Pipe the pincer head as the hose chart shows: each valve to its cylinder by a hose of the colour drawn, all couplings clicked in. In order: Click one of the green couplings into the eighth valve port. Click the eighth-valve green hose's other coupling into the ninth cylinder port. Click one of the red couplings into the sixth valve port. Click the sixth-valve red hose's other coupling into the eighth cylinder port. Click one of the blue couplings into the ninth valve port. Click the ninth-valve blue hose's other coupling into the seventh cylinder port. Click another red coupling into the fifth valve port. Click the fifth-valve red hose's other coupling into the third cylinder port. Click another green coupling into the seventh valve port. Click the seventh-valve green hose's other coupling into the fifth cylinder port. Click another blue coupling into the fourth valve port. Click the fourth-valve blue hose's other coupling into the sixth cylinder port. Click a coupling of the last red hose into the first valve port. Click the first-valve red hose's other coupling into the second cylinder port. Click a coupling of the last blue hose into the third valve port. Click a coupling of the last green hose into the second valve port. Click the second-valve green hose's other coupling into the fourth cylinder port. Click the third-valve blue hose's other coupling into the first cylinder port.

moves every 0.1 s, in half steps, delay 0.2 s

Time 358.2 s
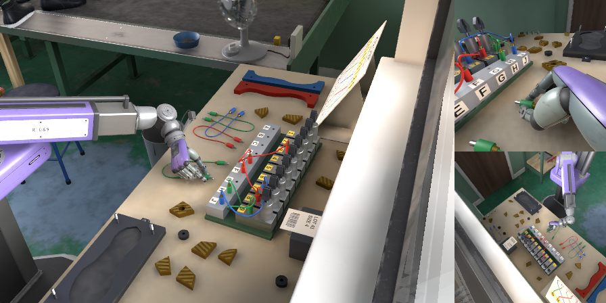C538 R470737530569570482480495402000t517538621i516562622m507533580r492530573l483531563e416699556

R501486496502486510500t499505499i500494499m500499496r500499496
R500496498m500500497r500499496
Rm500500497r500500496
Rm500501498
R500496498500496500500
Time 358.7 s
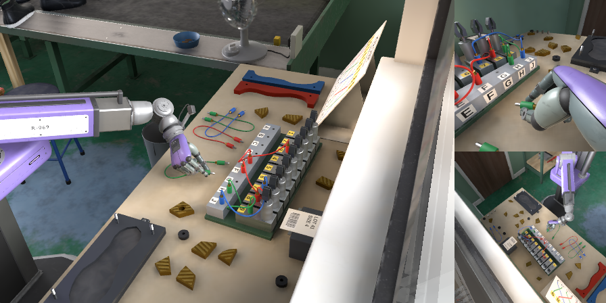C538 R470733529565575490490496401000t515536622i516561622m507532575r492528568l484531559e415694552

R504486493502482510500
R507476488503464520500
R511470485501452522500
R513470485499446523500t501509497i501493499r500500497l500500501
R514470482496444519500t501511496i501492498m500500498l500501500
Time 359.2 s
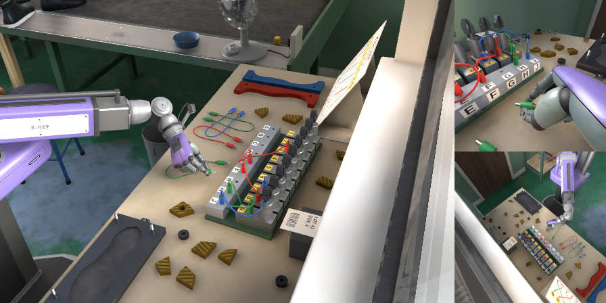C538 R472731528559581501507497400000t515536622i516561622m507533573r492529567l484531559e413688544

R514472482491442516500t502512495i502490497l500500499
R515474484486442511500t502513495i502488497m500500498r500500497
R515476486484442510500t502514494i502486496r500500497
R515476486481444506500i502485496m500500499
R515478486478446503500
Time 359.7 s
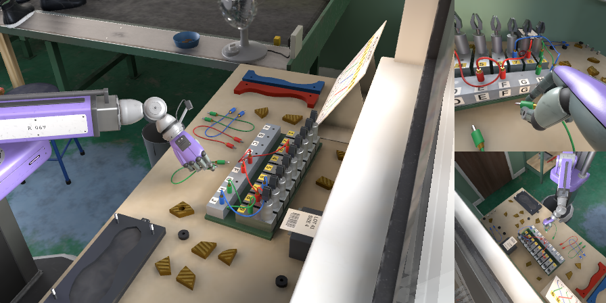C538 R475724525538590520558493419000t515537622i516561622m507533571r492529565l483531557e413680530

R515480486476446502500
R516480488473446500500
R516482488471448499500
R514482489468450495500
R514484489468452495500
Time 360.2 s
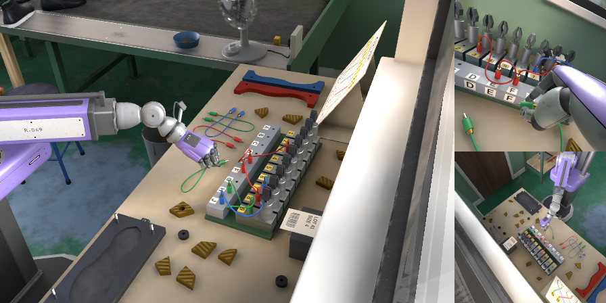C538 R479720522528595516586482452000t515537621i516561622m507533570r492529565l483531557e414676520

R514486489466452494500
R514488491464454494500
R512490491461454493500
R512490489461456493500
R512492489461456493500
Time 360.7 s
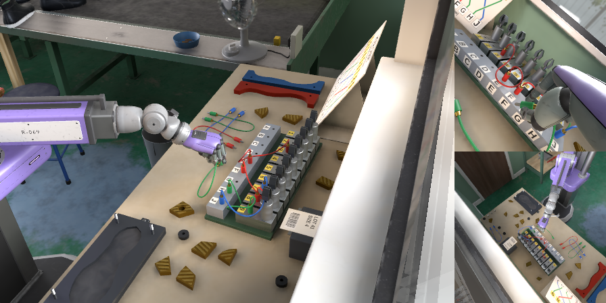C538 R483717519529596499596471498000t515537621i516561622m507533570r492529565l483531557e417675514

R512494489459458493500
R514494489459458493500
R514496489459458493500
R512500491459458493500
R510502491459458493500
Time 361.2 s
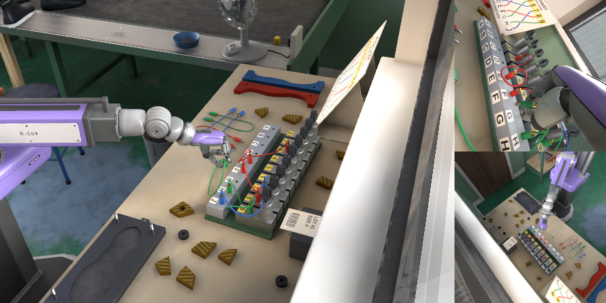C538 R487715516540588477584474547000t515537621i516561622m507533570r492529565l483531557e420675510

R510504489461460493500
R510506489468464493500
R508508490472468496500
R506508492475470498500
R506510492479476497500
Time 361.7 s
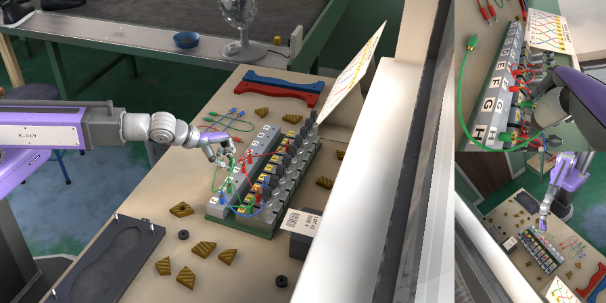C538 R491716514554578467564488576000t515537621i516561622m507533570r492529565l483531557e423677507

R508516492485484499500t501510497i501491498m500500499
R510522489492492502500t501506498i501495499
R506516492499496502500m500500501l501500501
Rm500500502r499501499l501500502
hold
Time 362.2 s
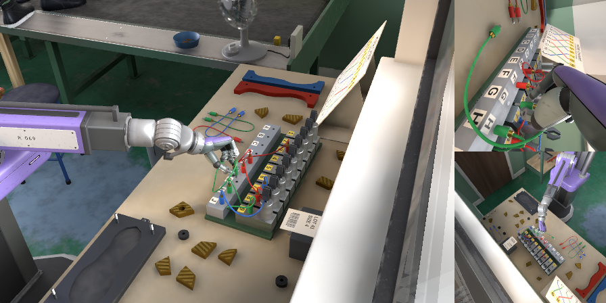C538 R493720512559573465552499586000t515536622i516561622m507533570r492529565l483531557e426680504

hold
hold
hold
R498496500
hold
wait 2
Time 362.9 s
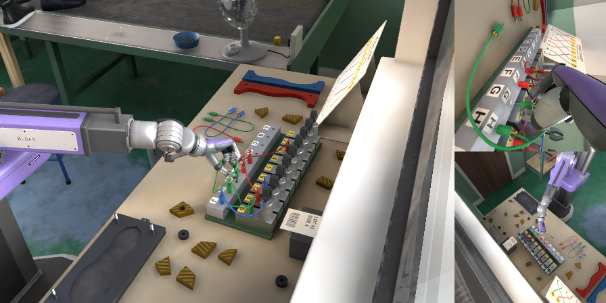C538 R493721512559573466551498586000t515536622i516561622m507533572r492529565l483531558e427680504

R494504499500500492500
R492510500501500487500
R492510500502500489500
R498506499
R500504498500500498500
R500504498
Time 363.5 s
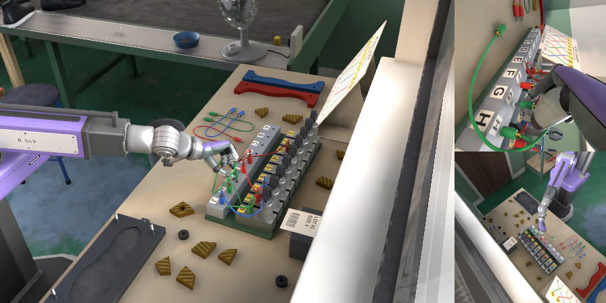C538 R493722512564569466551495586000t515536622i516561622m507533572r492529565l483531558e424683504

R498504499
hold
hold
hold
R498500500
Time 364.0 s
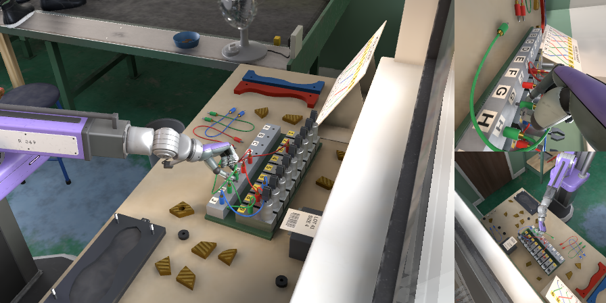C538 R493724512564569466551495586000t516536622i516561622m507533572r492529565l483531558e424684504

R498502500
R500504498
R499504496
R499504496t502509497i501493498r500500499l500500502
Rt502510496i501492498r500500498l500500501
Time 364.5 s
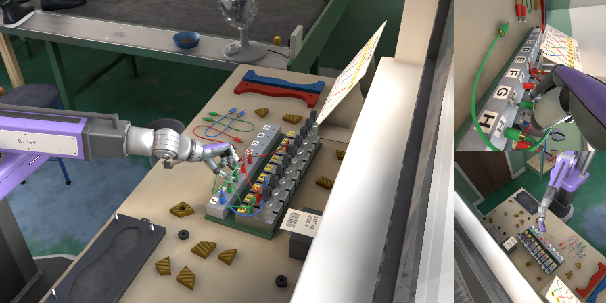C538 R493724512564569466551495586000t515536622i516561622m507533572r492529565l483531558e424685504

Rt502511496i501489497m500500499
Rt503512496i502487497m500500498l501500500
Rt503513495i502485496r500500498
Rt504516493i503482494l501500500
R500502498t504517493
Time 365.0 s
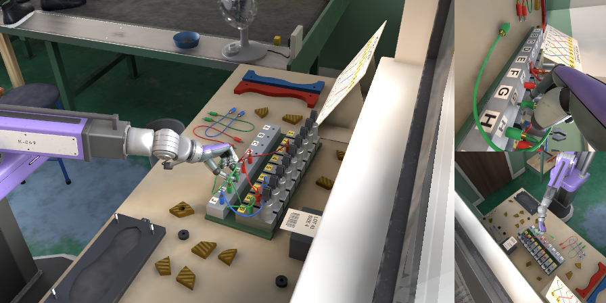C538 R492724512564569466551495586000t515537621i516561622m507533571r492529565l483531557e424685504

R499504496i503482494
R501506496
R501506496l501501500
R501506496t504517493
hold
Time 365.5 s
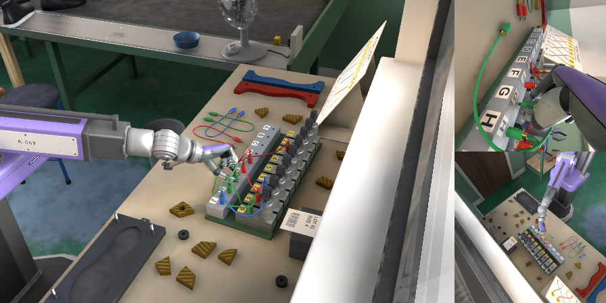C538 R492725512564569466551495586000t514538621i516561622m507533570r492529564l483531557e424685504

hold
hold
R500500498
Rt503513495i502487496
R500498498500500502500t501504499i501496499
R500496498501500504500t500499500i500501500r500500501l500499500
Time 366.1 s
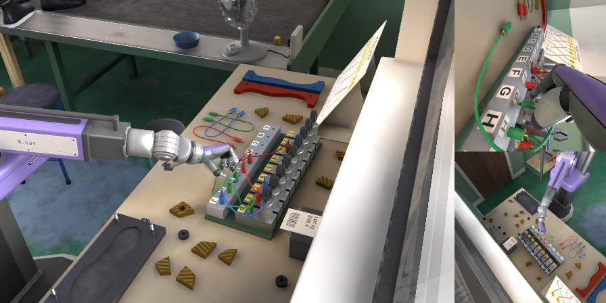C538 R493725512564569466551495586000t515538621i516561622m507533570r492529564l483531557e424686504

R500494498503498505500r500500501l500499500
R501492496505498511500r500500499l500501500
R503484495509496522500r500500499l500501500
R504476493514496532500
R506472492514494536500t500502500i500498500
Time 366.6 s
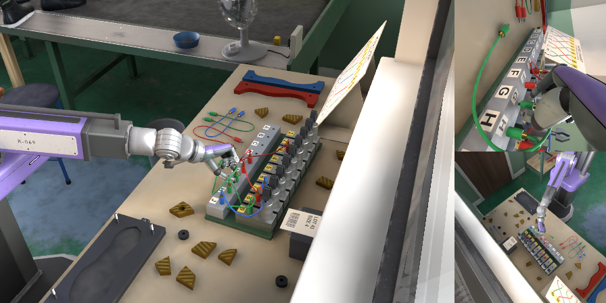C538 R493724511558576470550497586000t515536622i516563622m507533570r492529564l483531556e427682502

R506476492514494534500i499504501m499503516r499502513l500501514
R505482495510496526500t501508497i500497499m499502514r499502511l500501512
R501486496506498517500t502515494i502489497m500501507r499501504l501500506
Rt502517493i502484496m501499496r500499496l501499496
Rt501512496i502490498r500499496l501499496
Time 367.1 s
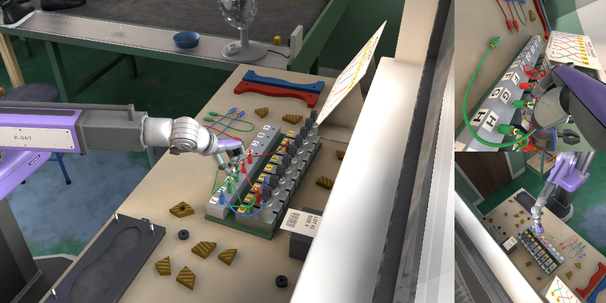C538 R494720511538590479547500588000t516541620i516561622m506535583r492531575l482532567e439672497

Rt500505499i500496500m500499496r500499496l501500496
Rt500503499i500498499m500499496r500499496l501500497
Rt500506499i501495499m500499496r500499496l501500497
Ri501494499m500499496r500499496l501500497
Rt500507498m500499496r500500496
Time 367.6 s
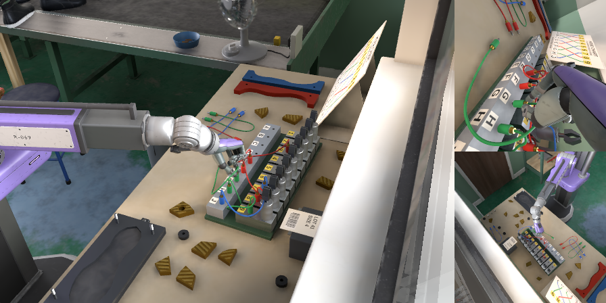C538 R494720511537591480547500588000t516542621i516561622m507534575r492528567l483531558e440672497

hold
Rt500508497i501493498m500499496
R498502500
R498508500
R498512499
R499516496t501509497i501491498r500500497
R499518496t502511496i501488497m500500498
